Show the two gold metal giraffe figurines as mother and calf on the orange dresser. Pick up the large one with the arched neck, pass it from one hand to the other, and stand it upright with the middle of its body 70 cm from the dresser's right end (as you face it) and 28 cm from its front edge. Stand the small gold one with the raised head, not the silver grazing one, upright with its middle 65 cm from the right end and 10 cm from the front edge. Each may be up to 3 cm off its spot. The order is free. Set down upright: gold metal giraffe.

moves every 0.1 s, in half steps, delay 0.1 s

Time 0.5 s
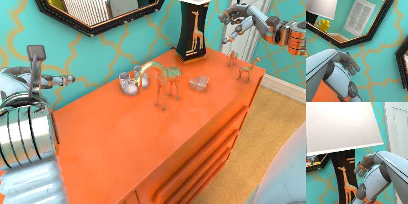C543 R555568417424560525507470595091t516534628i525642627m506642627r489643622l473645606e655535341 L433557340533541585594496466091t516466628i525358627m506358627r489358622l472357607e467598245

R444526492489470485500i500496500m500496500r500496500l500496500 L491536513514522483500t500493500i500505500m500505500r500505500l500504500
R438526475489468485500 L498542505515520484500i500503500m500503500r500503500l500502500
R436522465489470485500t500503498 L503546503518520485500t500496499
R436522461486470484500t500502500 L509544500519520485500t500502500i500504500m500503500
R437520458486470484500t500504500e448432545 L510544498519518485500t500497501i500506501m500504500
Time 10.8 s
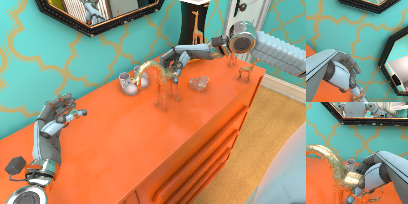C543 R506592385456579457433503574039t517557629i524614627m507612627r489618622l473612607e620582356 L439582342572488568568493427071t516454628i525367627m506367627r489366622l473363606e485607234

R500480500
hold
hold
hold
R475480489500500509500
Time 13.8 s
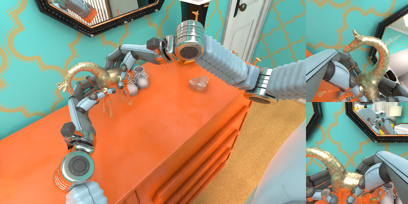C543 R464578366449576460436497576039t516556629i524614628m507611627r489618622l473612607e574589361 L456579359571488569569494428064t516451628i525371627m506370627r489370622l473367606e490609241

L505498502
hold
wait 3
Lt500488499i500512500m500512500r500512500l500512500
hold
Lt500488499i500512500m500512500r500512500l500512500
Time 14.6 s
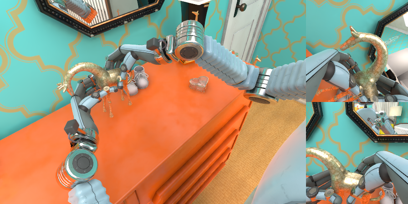C543 R464578366449576460436497576039t516557629i524614628m507611627r489618622l473612607e574589361 L457579359571488569569494428060t516449628i525373627m506372627r489372622l473370606e490609241

Lt500504500i500507500m500512500r500512500l500512500
Lt500497500i500503500m500499500r500504500l499500500
Lt500488499i499508499m500500499l500501500
Lt501476498i499511499m500500499l500501500
Lt501476497i499513498m500504499r500503499l501501500
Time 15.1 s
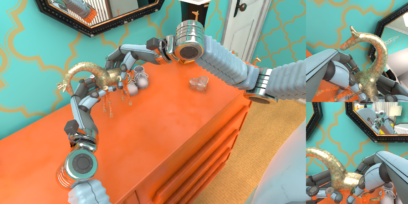C543 R464578366449576460436497577039t516557629i524614628m507611627r489618622l473612607e574589361 L457579359571488569569495428043t516442628i525382627m506384627r489385623l472381606e490609241

Lt501478496i499516498m500506499l500502500
Lm500506499
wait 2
R503498497t500512499i499487497m500496499r500496500 Lt500481497
Rt500504500i500496500m500499500r500498500
Rt500499500i500501500m500501500r500501500l500501500
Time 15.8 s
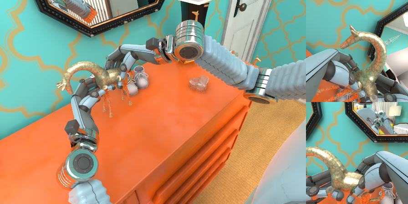C543 R464578366449576460436497577039t516557629i524614628m507612627r488618622l473612607e574589361 L457579359572488569569495428037t517437628i525381628m506385627r489385622l472380606e490609241

Rt500496500i500503500m500503500r500503500l500504500
Rt500495500i500504499m500505499r500505500l500506500
Rt500488499i500514499m500514500r500510500l500519500
Rt500490499i501515499m500516500r500509500
Rt500496499i501512499m500514500
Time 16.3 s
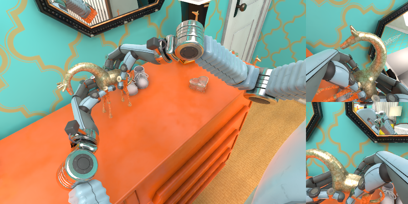C543 R464578366448575460436497576053t516551629i524622628m507619627r488624623l472620607e574589361 L457580359572489569569494428036t516436628i525381628m506385627r489385622l472379606e490609241

R503500501t500503500i500502500m500505500
R512486508t500504500i500497500m500499500
R524468515
R535454519
R540450519i500499500 L499496498
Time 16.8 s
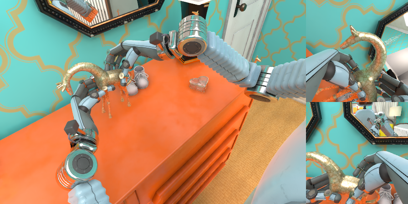C543 R466575368448575460436497576065t516549628i525630627m507630628r488630623l472632607e576588363 L457580359572489569569494428036t515435628i525381628m506386627r489385622l472379606e490609241

R541454512 L484504498
R540462506 L464512499
R533470500 L447520500500498500500
R523478498 L440524499
R513488499 L444522497
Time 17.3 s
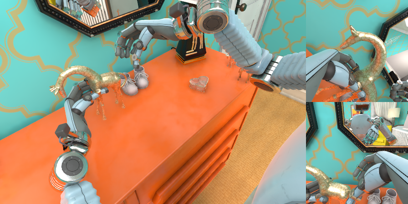C543 R477564371448575460436497577064t516549628i525629627m507629628r488630623l472632607e581583368 L450583359571489569569494428035t515435628i525381628m506386627r489385622l472379606e486608241

L451518498502498499500
L461514500
L472510502t502482496i498517497r500504500l501504501
L487504499
L497498499
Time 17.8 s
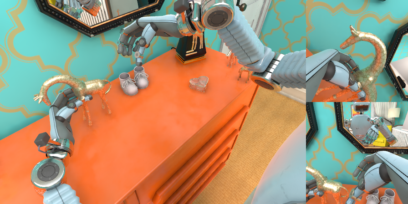C543 R478562371448576460436497576064t516549628i525629627m507629628r488630623l472632607e581582369 L437588359571488570570495428036t515435628i525381628m506386627r489385622l472379606e481606245

hold
L502496499
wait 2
R504498498
hold
R503498497
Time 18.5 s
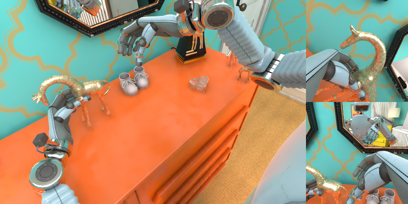C543 R478562371448576460436497576064t516549628i525629627m507629628r488630623l472632607e581582369 L437588359571488570570494429036t516435628i524380627m506386627r489386623l473379606e481606245

hold
hold
hold
L504504498503500501500
L506512499504500500500
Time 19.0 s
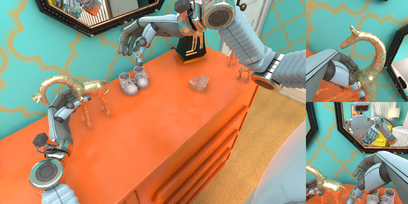C543 R478562371448576460436497576064t516549628i525629627m507629628r488630623l472632607e581582369 L437589359571488570570495429036t516435628i524380627m506386627r489386623l473379606e481606245

L504516500
L503514501504500500500
L502512499i500518497l499503501
L502506499
R502498499 L502504499
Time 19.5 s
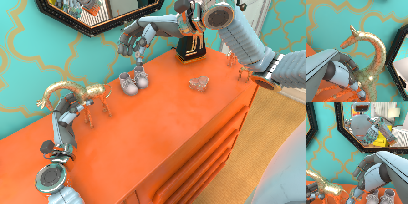C543 R478562371448576460436497576064t516549628i525629627m507629628r488630623l472632607e581582369 L438593359571486569570497428036t516435628i524380627m506386627r489386623l472379606e484607247

hold
hold
hold
R531506510501496497500 Lt501487498i499514498m500503499
R565514521500492496500 Lt500496500i500505500m500501500r500501500l500501500
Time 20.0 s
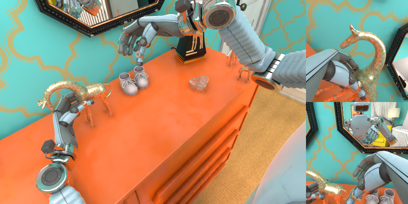C543 R479562371449576459435497576064t516549628i525629627m507629628r488630623l472632607e582582369 L438593360571486569570497428036t517435628i525380627m506386627r489386623l472379606e484607247

R589520528500490496500 Lt500501499i500499500m500499500r500499500l500499500
R597522531502490495500 Lt500503499i500497500m500497500r500496500l500496500
R600520532502490495500 Lt500504500i500495500m500495500r500494500l499494500
R603518533503492497500 L496500495t499518500i500484499m500486500r500486499l500487500
R603518534503492497500 L484502485t499522500i499480499m500483500r500482499l500486500
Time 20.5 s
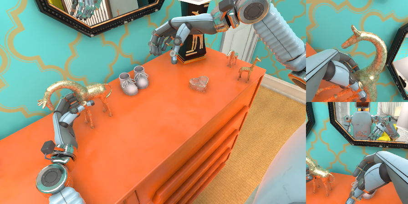C543 R507568380456579456428498570064t516549628i525629627m507629628r488630623l472632607e613581361 L437593359571486569570497428050t517443628i525372628m506379628r489379623l472372606e484607247

R603518534503494497500 L472504471t499516500i500489500m500484499r500487499l500492500
R603516534505494498500e571498444 L456508456t499504500i500501500m500495499r500495500
R603514534e558502443 L444510444t500497500i500508500
R605512534504498498500e550502446 L438510436i500507500m500503500
R605512534504498498500 L437510430
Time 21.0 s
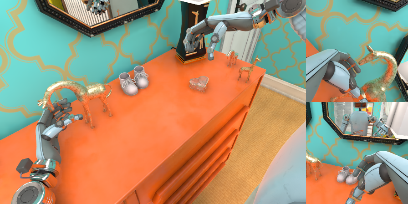C543 R533572388459581458425497567064t516549628i525629627m507629628r488630623l472632607e630580349 L427595348571486569570497428073t516456628i525366627m506366627r489367623l473364606e480605244

R604512532506498499500 L458502422
R606512531507500501500 L484492417
R608510530505502502500 L510484421
R609512532505502502500 L523480430
R605518534508502503500 L526482442
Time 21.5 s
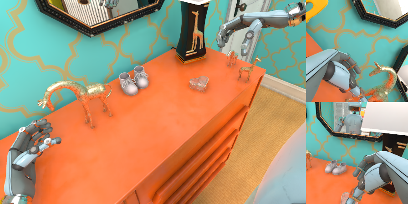C543 R562575397457582463426492566064t516549628i525629627m507629628r488630623l472632607e639581336 L421594328570487570570497429070t516454628i525368627m506368627r489367623l473364606e479604232

R603524534510502507500 L524486452
R601534533510502508500 L518488461
R594546534510504508500 L513490470
R576560536511504510500 L506496484
R555568534511504510500
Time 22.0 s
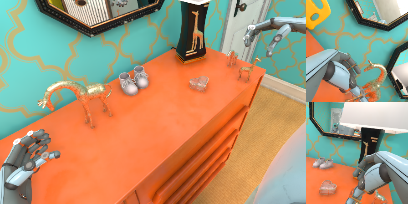C543 R588583406450582472429479567064t516549628i525629627m507629628r488630623l472632607e641583329 L426591316570487570570497429070t516454628i525368627m506368627r489367623l473364606e485605221

R531568530509502509500
R513562525508502507500 L500498500500500500500
R505550520507502506500
R499538513503502503500 L500500500
R499520507
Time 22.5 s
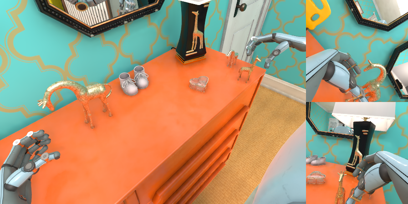C543 R594599414442579480432468566064t516549628i525629627m507629628r488630623l472632607e634589330 L426591316571487570570497429070t516454628i525368627m506368627r489367623l473364606e485605221

hold
hold
R499500498
R497502497t500499500r500499500
R482512490t500502500i500498500m500499500
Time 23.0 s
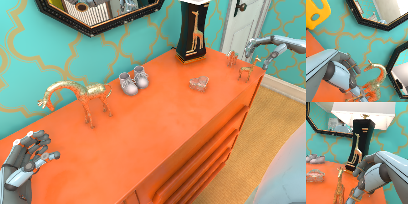C543 R594600414443579480432468566064t516549628i525629627m507629628r488630623l472632607e633590330 L426591316571486570570497429070t516454628i525368627m506368627r489367623l473364606e485605221

R466524483500498500500t500499500i500499500m500500499
R463534482t500503500i500497500m500499500
R470536487t500501500i501500500
R479530492t500501500i500501500
R484520494i500501500
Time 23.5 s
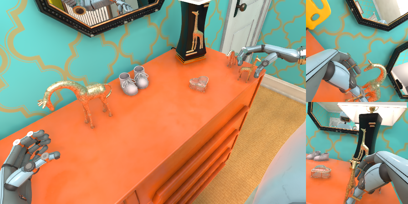C543 R586608411443579479432468566061t516550628i525627627m507628627r488630623l472632607e630595326 L426591316571486570570497429070t516454628i525368627m506368627r489367623l473364606e485605221

hold
R497502499
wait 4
R500500500
hold
hold
R500500500t500511499i500488500m500488500r500488500l500489499
hold
Rt500511499i500488500m500488500r500488500l500489500
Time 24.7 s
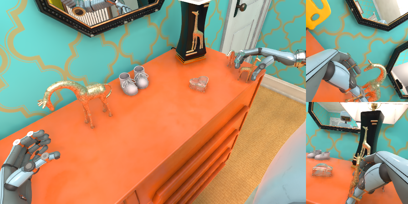C543 R585610410443579479432468566051t516555628i525622627m507622628r488624623l473626606e628596325 L426591316571486570570497429070t516454628i525368627m506368627r489367623l473364606e485605221

Rt499500500i500498500m500493500r500493500l500493500
Rt500505500i499496499m500500499
Rt501513499i499492499m500498499
Rt501520497i499488498m500496498
Rt501518497i499488498m500494498
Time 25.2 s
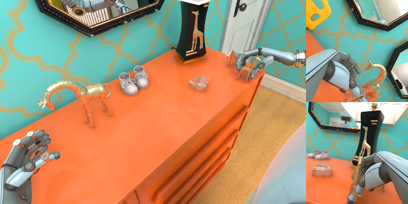C543 R585610410443579479432468566038t516562627i525617627m507617627r488614623l472617606e628596325 L426591316571486570570497429070t516454628i525368627m506368627r489367623l473364606e485605221

Rt501514497i499486498m500491498r500497500l500497500
Ri499484498m500489499r500493500l500493500
R500492500t502512498
R500478500i498484498
R500474500
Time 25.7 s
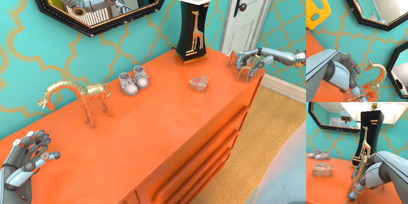C543 R585610410443579479432468566033t516566626i526616628m507615628r488608623l472611606e628596325 L426591316571486570570497429070t516454628i525368627m506368627r489367623l473364606e485605221

hold
hold
Rt502515497i498483497
R502498499t502517497i498482497m499490498
Rt502519496i498481496m499489497
hold
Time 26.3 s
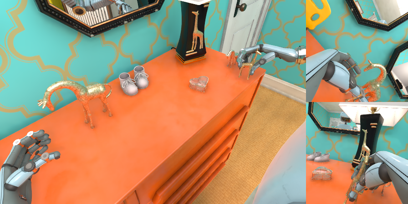C543 R585606410443579479432468566032t516567627i525616628m506615628r488607623l472610606e629595326 L426591316571486570570497429070t516454628i525368627m506368627r489367623l473364606e485605221

Rm500489497
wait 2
R478492479511494500500
R452486458519486498500
R432484441521482497500
R423486436519480498500
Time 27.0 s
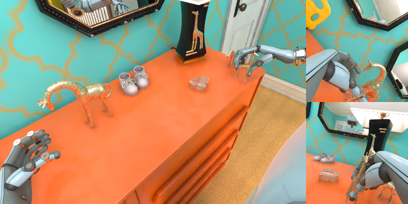C543 R578605405445582483427463558031t516568627i525616628m506614628r488607623l472610606e628597323 L426591316571486570570497429070t516454628i525368627m506368627r489367623l473364606e485605221

R420490435514480498500
R418494436511482500500
R415498438507482501500
R413500439504482500500
R412502441502482499500e466518487
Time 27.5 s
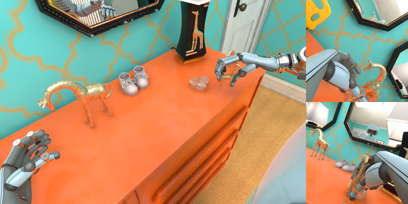C543 R556603387449585484418459540030t516568627i525616628m506614628r488607623l472610606e622602314 L426591316571486570570497429070t516454628i525368627m506368627r489367623l473364606e485605221

R413502443498482501500
R411500444498484501500
R411500444499484503500
R412500446499484503500
R412500446498484501500
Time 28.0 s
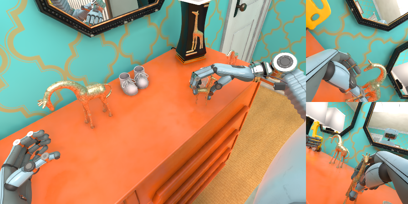C543 R529604370453585475413459526030t516568627i525616628m506614628r488607623l472610606e612607312 L426591316570486570570497429070t516454628i525368627m506368627r489367623l473364606e485605221

R411498444500486500500e453516499
R411498444501486502500e465510505
R411498444501486502500e478504514
R413498445501486502500
R413498445501488502500e466506518
